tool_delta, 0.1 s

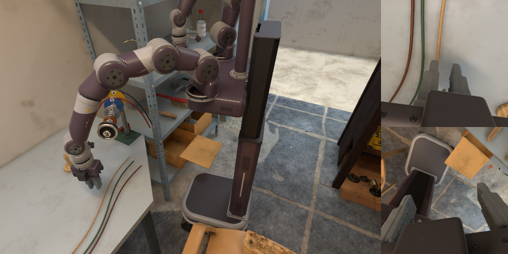R -61 460 1058, 0 100 0, -29 0 96, 94. L -396 716 553, 1 100 0, -99 1 10, 20. Base. Camera 1599, -2 62 78, 100 3 0

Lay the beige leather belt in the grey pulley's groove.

R500500500 L504488528498501494500 B500500500
